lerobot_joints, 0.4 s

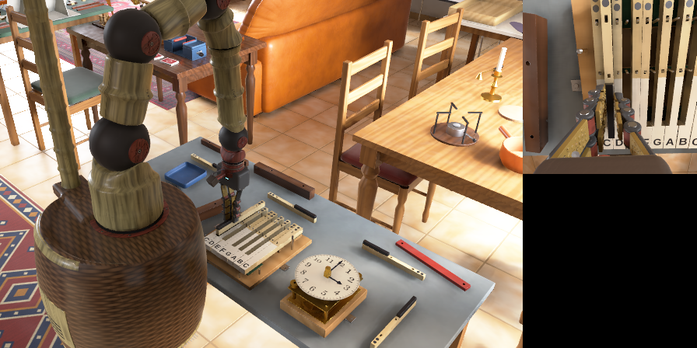R joints -13 17 51 104 12 7 -7, 403 96 85, -1 2 -100, 14 -99 -2, 10. Torso joints 342. Base. Camera -385 -969 1095, 54 64 -54, 77 -64 2
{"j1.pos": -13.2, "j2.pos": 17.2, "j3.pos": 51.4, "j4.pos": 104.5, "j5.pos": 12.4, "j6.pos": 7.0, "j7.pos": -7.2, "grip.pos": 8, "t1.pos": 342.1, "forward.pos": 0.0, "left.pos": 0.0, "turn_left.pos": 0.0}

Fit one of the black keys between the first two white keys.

{"j1.pos": -13.2, "j2.pos": 17.9, "j3.pos": 52.6, "j4.pos": 103.2, "j5.pos": 13.4, "j6.pos": 6.4, "j7.pos": -8.1, "grip.pos": 0, "t1.pos": 342.1, "forward.pos": 0.1, "left.pos": 0.0, "turn_left.pos": 0.0}
